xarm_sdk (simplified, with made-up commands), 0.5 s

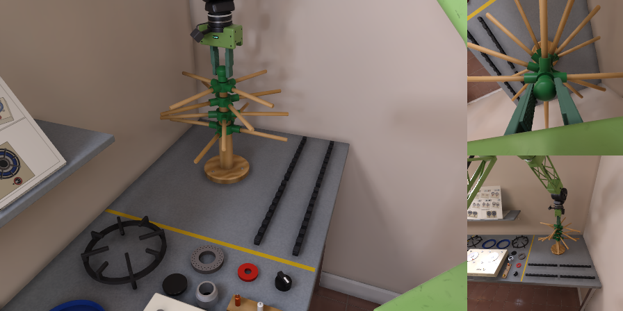R 921 80 330, 0 -1 -100, 85 53 0, 34. Base. Camera 24 465 688, 76 -35 -54, -43 -90 -3
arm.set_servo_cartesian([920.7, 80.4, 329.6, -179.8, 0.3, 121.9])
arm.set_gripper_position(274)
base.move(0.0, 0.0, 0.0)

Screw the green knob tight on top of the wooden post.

arm.set_servo_cartesian([920.6, 80.4, 329.6, -180.1, 0.3, 76.5])
arm.set_gripper_position(0)
